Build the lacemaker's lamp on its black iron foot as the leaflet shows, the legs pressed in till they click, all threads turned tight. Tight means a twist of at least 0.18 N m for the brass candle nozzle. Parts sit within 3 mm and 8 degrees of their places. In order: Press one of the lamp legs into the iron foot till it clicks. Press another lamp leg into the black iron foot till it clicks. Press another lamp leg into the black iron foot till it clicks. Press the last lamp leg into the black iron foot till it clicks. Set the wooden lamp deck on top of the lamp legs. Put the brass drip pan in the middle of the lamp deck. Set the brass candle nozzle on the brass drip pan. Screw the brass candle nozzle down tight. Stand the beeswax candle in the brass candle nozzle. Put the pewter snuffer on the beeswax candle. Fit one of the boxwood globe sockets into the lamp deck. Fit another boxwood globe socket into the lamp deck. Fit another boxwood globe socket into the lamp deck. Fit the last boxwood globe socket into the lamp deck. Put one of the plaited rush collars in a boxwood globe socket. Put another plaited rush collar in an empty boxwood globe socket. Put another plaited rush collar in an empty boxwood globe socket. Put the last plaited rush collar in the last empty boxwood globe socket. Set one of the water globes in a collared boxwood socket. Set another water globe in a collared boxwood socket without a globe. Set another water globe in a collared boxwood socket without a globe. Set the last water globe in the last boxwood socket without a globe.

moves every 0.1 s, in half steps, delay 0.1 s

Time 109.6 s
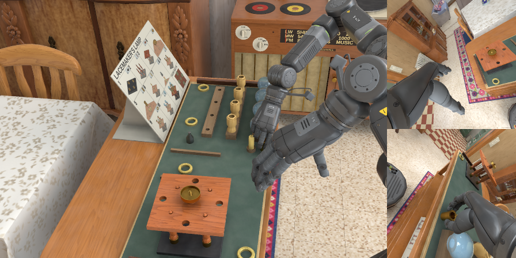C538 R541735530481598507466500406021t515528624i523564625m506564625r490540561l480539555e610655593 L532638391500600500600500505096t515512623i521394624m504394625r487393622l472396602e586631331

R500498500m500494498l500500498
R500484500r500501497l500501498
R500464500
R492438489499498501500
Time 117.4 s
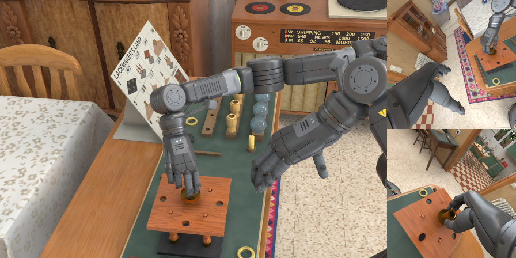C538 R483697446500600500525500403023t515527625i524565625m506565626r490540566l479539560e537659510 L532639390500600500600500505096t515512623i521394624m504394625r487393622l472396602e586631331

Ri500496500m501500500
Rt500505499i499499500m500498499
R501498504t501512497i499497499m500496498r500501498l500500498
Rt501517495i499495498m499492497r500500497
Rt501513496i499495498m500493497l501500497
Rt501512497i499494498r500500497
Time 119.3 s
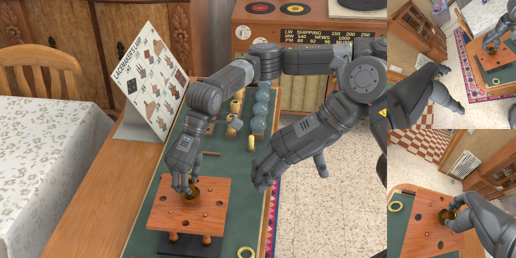C538 R483697446500600501431501427019t515530624i524564625m506564625r490541556l478542551e539660530 L532639390500600500600500505096t515512623i521394624m504394625r487393622l472396602e586631331

R501498501500610500500i498492498
R501498501500616500500
R501498501500616500500
R501498501500618500500
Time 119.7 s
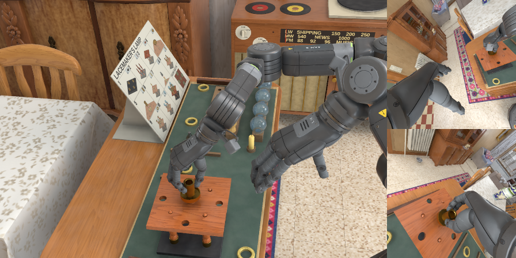C538 R483697446500600500400500493019t514530624i524564625m506564625r490543556l478542551e537658519 L532639390500600500600500505096t515512623i521394624m504394625r487393622l472396602e586631331

R501498501500616500500e499490391
R503498503501610499500e504480388
R503498503501598499500e509462393
R503498503501580499500e513458408
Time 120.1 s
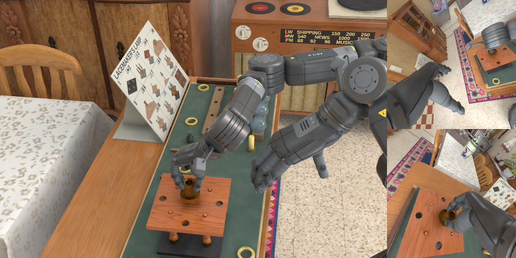C538 R483697446500600499422501563019t514529624i524563625m506564625r490543556l478542551e538654499 L532639390500600500600500505096t515512623i521394624m504394625r487393622l472396602e586631331

R503496503501562501500t503513496i499494498m499493497
R503496503500536500500t503512497m499493498
R503498503500516500500
Rm500493498
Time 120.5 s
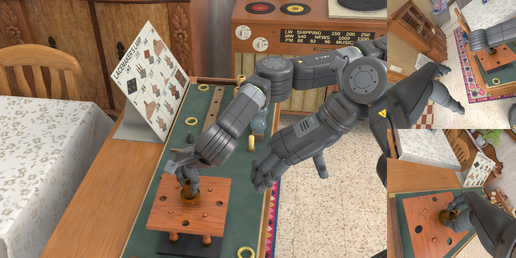C538 R483697446500600500450500586020t515529624i524563625m506564625r490543556l478542551e540651490 L532639390500600500600500505096t515512623i521394624m504394625r487393622l472396602e586631331

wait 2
Rt501508498i499497499m500496498
Rt500501500i500499500m500499500
Rt500499500i500501500m500501500
Rt500498500i500501500m500501500
Rt500498500i500502500m500502500
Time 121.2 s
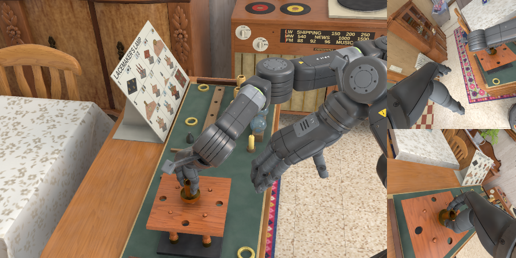C538 R483697446500600500450500587025t515526625i524566625m506566626r490543556l478542551e540651490 L532639390500600500600500505096t515512623i521394624m504394625r487393622l472396602e586631331

Rt500498500i500503500m500503500
Rt500496500i500505500m500505500r500498502l500499502
Rt500497500r500499504l501498503
R503496503r500498507l501498505
Rl500499503
R503496503500494500500r500500504
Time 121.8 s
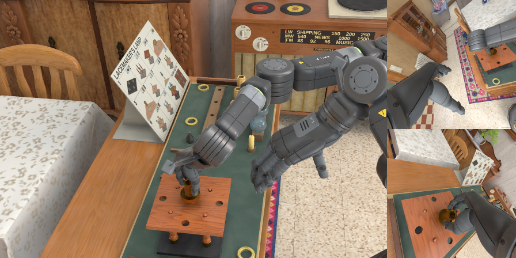C538 R483697446500600500450500587032t515523625i524570625m506570626r490541561l479540555e540651490 L532639390500600500600500505096t515512623i521394624m504394625r487393622l472396602e586631331

R503498503500478500500r500500502l500500502
R501498504500456500500m501500500r500500502
R501498504500432500500r500500502e486490574
R501498504500414500500r500500502l500500502
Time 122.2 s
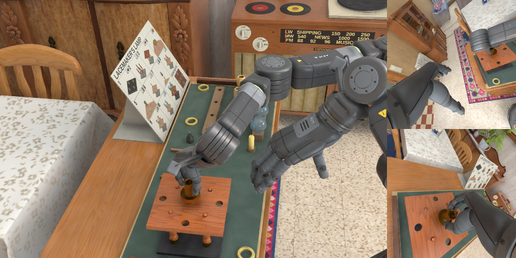C538 R483697446500600500434500575032t515523625i524570625m506570626r490541564l478539557e538650498 L532639390500600500600500505096t515512623i521394624m504394625r487393622l472396602e586631331

R503498503499398499500
R503498503499390499500r500499501e497500605
R503498503497386500500l501500501
R503496503497386500500
